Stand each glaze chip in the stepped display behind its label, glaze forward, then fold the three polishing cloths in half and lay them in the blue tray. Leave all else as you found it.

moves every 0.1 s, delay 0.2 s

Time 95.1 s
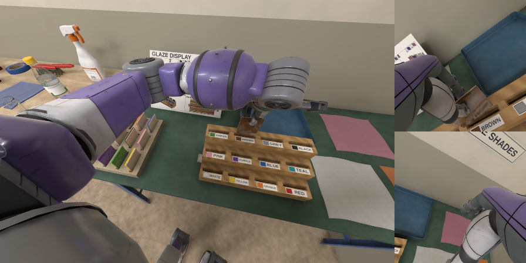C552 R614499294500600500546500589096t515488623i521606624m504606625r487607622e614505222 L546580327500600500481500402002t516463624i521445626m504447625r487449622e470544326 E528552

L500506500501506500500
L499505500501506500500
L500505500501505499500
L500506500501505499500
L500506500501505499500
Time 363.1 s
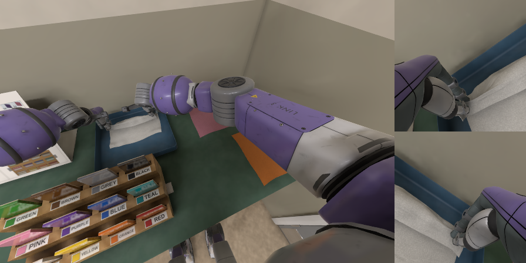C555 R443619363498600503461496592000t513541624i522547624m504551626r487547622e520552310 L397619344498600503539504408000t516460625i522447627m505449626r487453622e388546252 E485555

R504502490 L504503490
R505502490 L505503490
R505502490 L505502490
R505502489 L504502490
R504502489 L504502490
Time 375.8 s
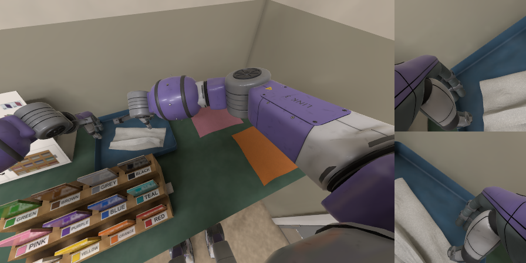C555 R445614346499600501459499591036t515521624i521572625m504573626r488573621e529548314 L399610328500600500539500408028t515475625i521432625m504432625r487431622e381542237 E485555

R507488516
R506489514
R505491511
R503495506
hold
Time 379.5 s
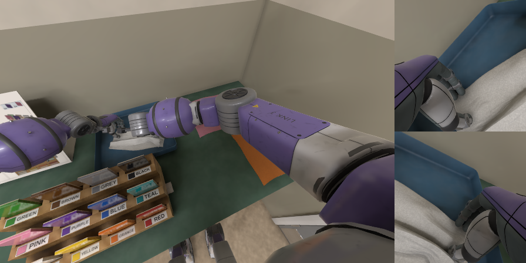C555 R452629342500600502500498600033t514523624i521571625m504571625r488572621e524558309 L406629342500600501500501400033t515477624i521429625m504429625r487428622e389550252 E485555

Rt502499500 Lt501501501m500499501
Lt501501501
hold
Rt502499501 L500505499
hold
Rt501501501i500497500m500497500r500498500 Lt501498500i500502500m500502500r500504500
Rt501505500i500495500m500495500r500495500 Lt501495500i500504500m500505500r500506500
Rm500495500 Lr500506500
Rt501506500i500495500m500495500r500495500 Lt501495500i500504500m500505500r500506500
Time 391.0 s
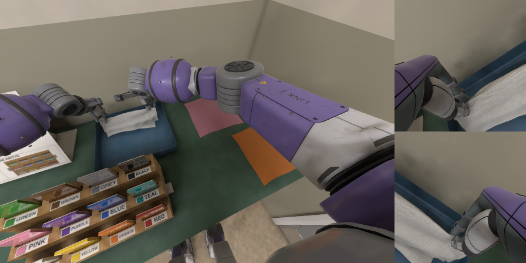C555 R443608363500600502460498592000t515536623i522549625m504547625r488547622e523545313 L399608344500600501540501408000t514463626i521447626m504449626r488453622e386543250 E485555

hold
hold
hold
hold
R498499504500498500500 L502501498500498500500
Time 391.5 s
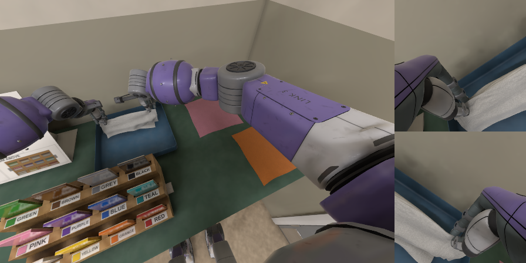C555 R443608361500600502460498592000t515536623i522549625m504547625r488547622e523545313 L399608342500600501540501408000t514463626i521447626m504449626r488453622e385542249 E485555

R495499507500497500500 L503502495500497500500
R494500507500496500500 L503503493500497500500
R494500507500496501500 L503503494500496500500
R494500507500496501500 L504503494500496500500
R494500507500496500500 L503503494500496500500
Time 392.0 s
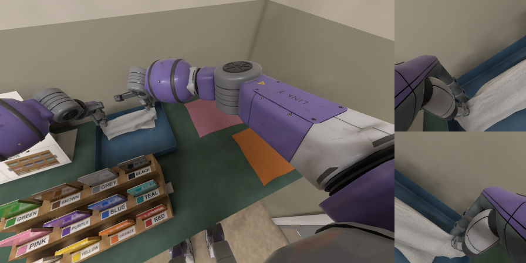C555 R441608364500600502456498590000t515536623i522549625m504547625r488547622e521545313 L400609341500600501543501410000t514463626i521447626m504449626r488453622e385543249 E485555

R494500508500496500500 L503503494500496500500
R494499507500497500500 L503503494500496500500
R494500507500497500500 L503503494500496500500
R494500507500496500500 L503502494500497500500
hold
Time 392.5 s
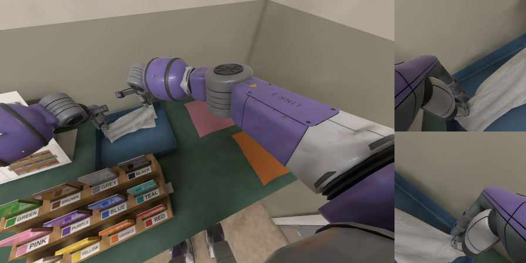C555 R438608368499600501450498587000t515536623i522549625m504547625r488547622e516545311 L402610337500600501550501414000t514463626i521447626m504449626r488453622e385544248 E485555

L501501499499499500500
R500500501
L500500500500500500500
hold
hold
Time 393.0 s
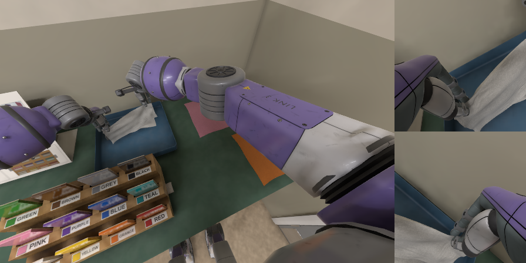C555 R436608370499600501447498585000t515536623i522549625m504547625r488547622e512545309 L403611336500600500553500415000t514463626i521447626m504449626r488453622e385545247 E485555

R502499496500501500500 L499500500500501500500
R504499492500502500500
R506498492500502500500 L499499501500502500500
R505498491500502500500 L498499501
R505498492500503500500 L498499501500502501500
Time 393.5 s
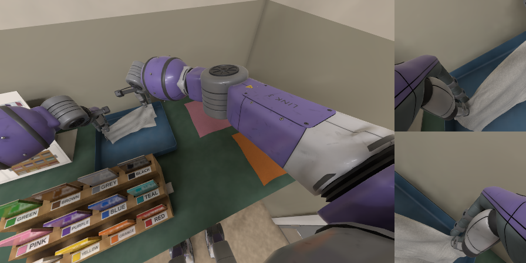C555 R437608368499600501448498586000t515536623i522549625m504547625r488547622e515545310 L403611336500600501552501415000t514463626i521447626m504449626r488453622e385545247 E485555

R505499491 L498499501500502500500
R505499491500502500500 L498499501500502500500
R505500492500502500500 L498499501500502500500
R505501491500502500500 L498500501500502500500
R505501491500502500500 L497500501501502500500
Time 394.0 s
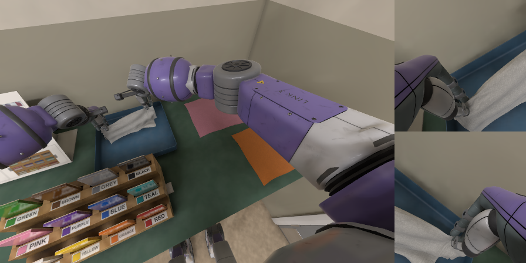C555 R440607363499600502452498588000t515536623i522549625m504547625r488547622e521544313 L402611336499600501549501413000t514463626i521447626m504449626r488453622e385544247 E485555

R504502491 L498499501501502500500
R504502492500501500500 L498499501500502500500
R504503491e506505501 L498500501500502500500
R504502492499501499500e506505501 L499500501500502500500
R503501495e503502501
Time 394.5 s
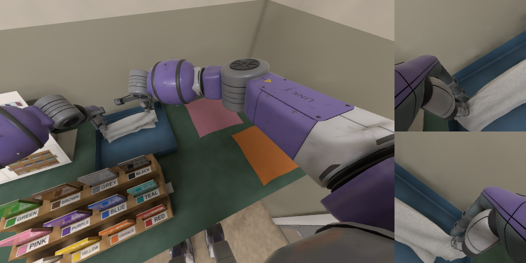C555 R442607359499600502455497589000t515536623i522549625m504547625r488547622e526544314 L401610337500600501545501411000t514463626i521447626m504449626r488453622e384544246 E485555

R501499499500501500500
hold
hold
hold
R499504503 L498503503
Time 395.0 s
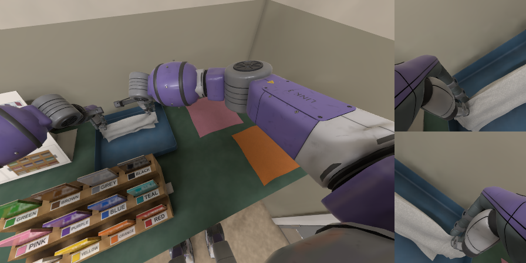C555 R444607356499600502456498590000t515536623i522549625m504547625r488547622e527545315 L400610337500600501544501410000t514463626i521447626m504449626r488453622e384544246 E485555

R498507506 L497506506500501500500
R497508507500501500500 L497507507
R497507507 L497506507
R497507506 L497506507500501500500
R498508506 L497506508
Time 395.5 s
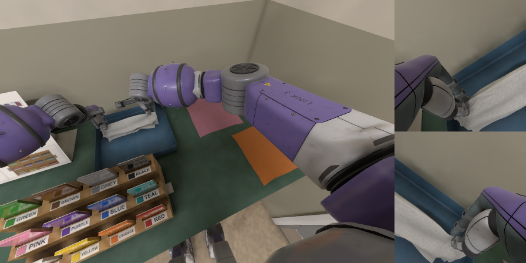C555 R443610358499600502457498590000t515536623i522549625m504547625r488547622e525546314 L399612339500600501543501410000t514463626i521447626m504449626r488453622e385545247 E485555

R498508507 L497506507
R497507507501501500500 L497506507
R497506507 L497507507
R497506507501500501500 L497506507500500501500e504500508
R497507507501500501500 L497506507
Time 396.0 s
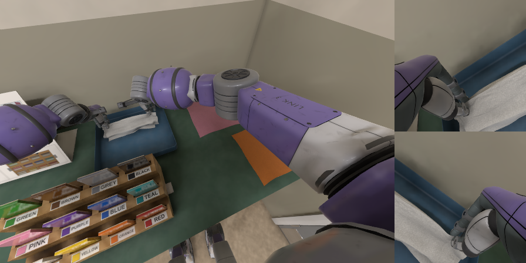C555 R441614362499600502458498591000t515536623i522549625m504547625r488547622e521548312 L398615343500600501542501409000t514463626i521447626m504449626r488453622e387546250 E485555

R497507507502500501500 L497506507500500500500
R497507507 L497507506
R497507507 L497507506
R497507506501500501500 L497507506
R497508506502500501500 L497507506
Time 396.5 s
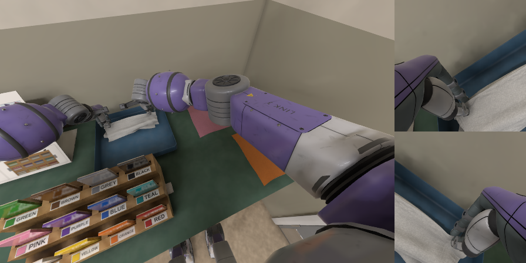C555 R440618366498600504458495591000t515536623i522549625m504547625r488547622e516550309 L396619347499600501542501409000t514463626i521447626m504449626r488453622e389547254 E485555

R497508506 L498507506
R498508506501500500500 L497508505
R497508505 L497508505
R498507505501500501500 L498507505
R499504503 L498504503
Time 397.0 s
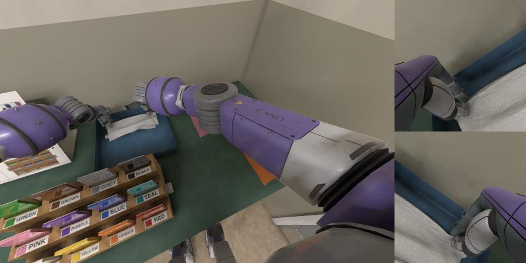C555 R438622369497600506458493590000t515536623i522549625m504547625r488547622e510553305 L395623350499600501542501409000t514463626i521447626m504449626r488453622e392550257 E485555

R500501501501500500500
R500500500 L500500500
hold
L500501500
L500503500
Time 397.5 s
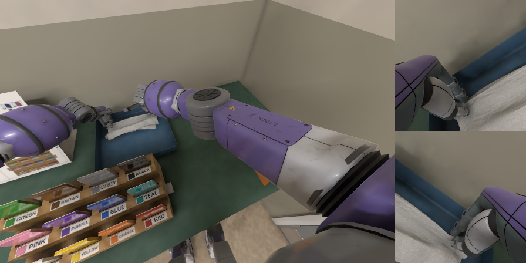C555 R437624371497600507458492590000t515536623i522549625m504547625r488547622e507554302 L394625352499600501542501409000t514463626i521447626m504449626r488453622e393551259 E485555

L500505501
L499506501
L499506501
hold
hold
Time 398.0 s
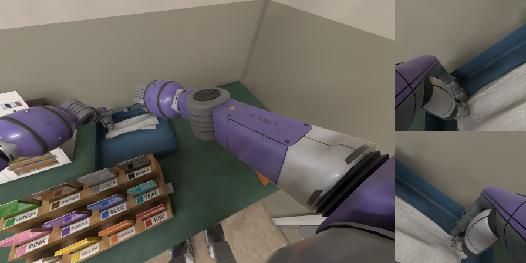C555 R437624371497600507458492590000t515536623i522549625m504547625r488547622e507554302 L394627352499600501542501409000t514463626i521447626m504449626r488453622e394552259 E485555

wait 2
L500501500
L500502500
L500503500
hold
L500502500
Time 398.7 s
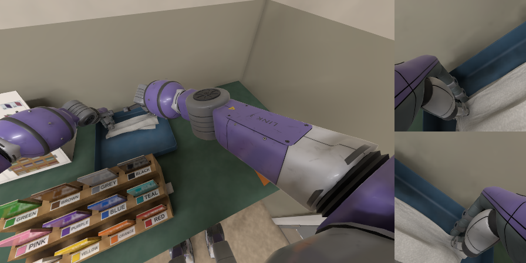C555 R437624371497600507458492590000t515536623i522549625m504547625r488547622e507554302 L394628352499600501542501409000t514463626i521447626m504449626r488453622e395552260 E485555

L500501500t502483494i499509496m500504497r500498500
L499499501t501495497i500499499m500495499r500492500
Lt501509499i500489499m500484500r499482501
L499499502t501514499i500483500m500487499r500480500
L499499502t500516500i499484499m500487499
L500499502t500509500i500492500m500494500
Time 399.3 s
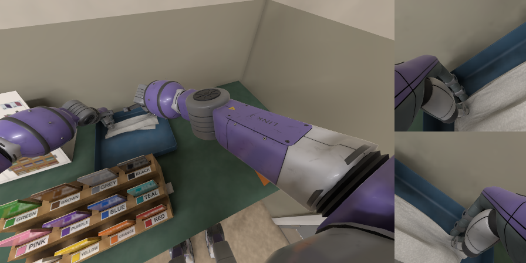C555 R437624371497600507458492590000t515536623i522549625m504547625r488547622e507554302 L394628352499600501542501409010t515465624i521441625m504439626r487440622e395552260 E485555

L500499502t500503500r500497500
hold
L499500502
L499502502
hold
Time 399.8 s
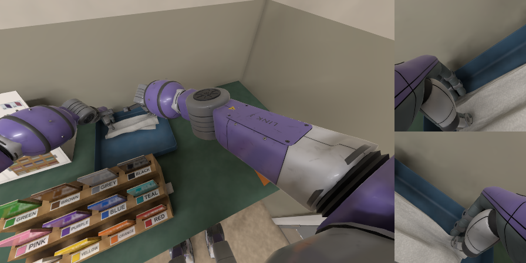C555 R437624371497600507458492590000t515536623i522549625m504547625r488547622e507554302 L393628353499600501542501409032t515477624i521430626m504430625r487429622e395552260 E485555

L500502500
L500502500
L500503500
hold
L500503500
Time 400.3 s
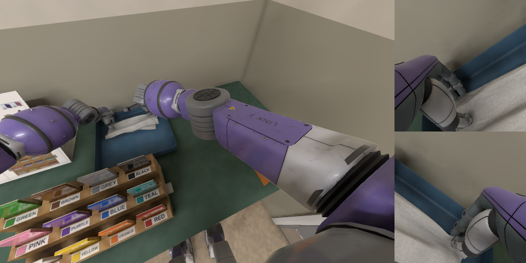C555 R437624371497600507458492590000t515536623i522549625m504547625r488547622e507554302 L393629354499600501542501409032t515477624i521430626m504430625r487429622e396553261 E485555

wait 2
Ri498491497m501497499
Rt501506498i499498499m500503500r499505501
Rt500496500i499512501m500513500r500511501 Lt500499501
Rt500489501i500516501m500518501r500520500
Rt500487501i499520501m500519501r500515499 Lm500499500
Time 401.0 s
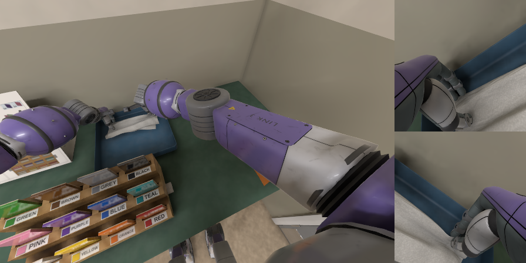C555 R437624371497600507458492590000t515535624i521548625m504548625r487550622e507554302 L393629354499600501542501409032t515477624i521430626m504430625r487429622e396553261 E485555

Rt500491501i500514500r501508499 Lt500499500
Rm500506500r500506500
Ri500502499
hold
hold
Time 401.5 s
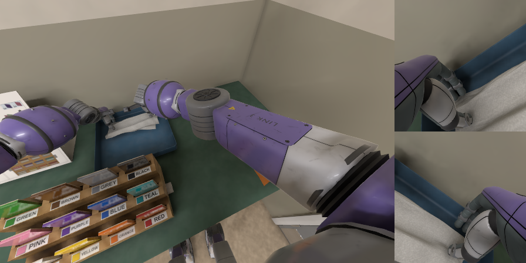C555 R437624371497600507458492590030t515524624i521570626m504569625r488568622e507554302 L393629354499600501542501409032t515476625i521430626m504430625r487429622e396553262 E485555

Lt500499499
hold
Lt501499499
hold
Lt501499500
R500499501 L500501499
R500493500 L500495499
R501487500 L500488499m501500500
R504482499 L501481498t500501501
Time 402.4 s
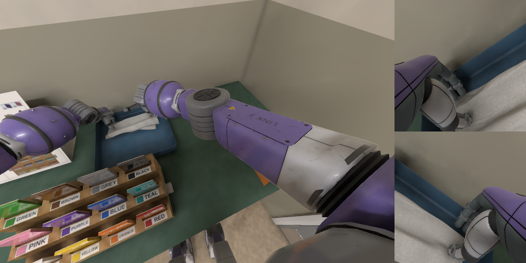C555 R437624371497600507458492590031t515524624i521569625m504570625r487570622e507554302 L393629354499600501542501409031t515476624i521430626m504430625r487429622e396553261 E485555

R505480498499500500500 L502478496m500501500
R507480498 L503478495m499500500
R509482498498501499500 L503479494
R511482499498501499500 L503478493
R511482498498500499500 L504480493
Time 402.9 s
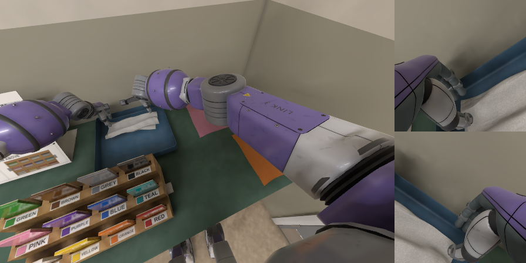C555 R439614370497600507458492590031t515524624i521570625m504570625r487570622e516549309 L394619352499600501542501409031t515476625i521430626m504430625r487429622e392549258 E485555

R511482498498500499500 L504480493e493488494
R511482498498501499500 L504480494
R509485498498501499500 L504483494
R507488499498500500500 L503486495
R504493500499500500500 L501492497
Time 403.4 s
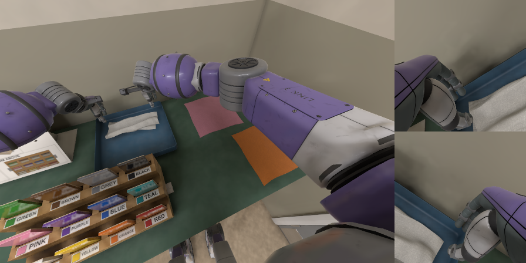C555 R446604369499600504459496591031t515524624i521570625m504570625r487570622e524543314 L396608348499600501542502409032t515476625i521430626m504430625r487429622e388543254 E485555

hold
hold
hold
R497507499t500499500i500501500m500501500r500501500 L499506503t500494500i500506500m500505500r500506500
R494514499 L498512505
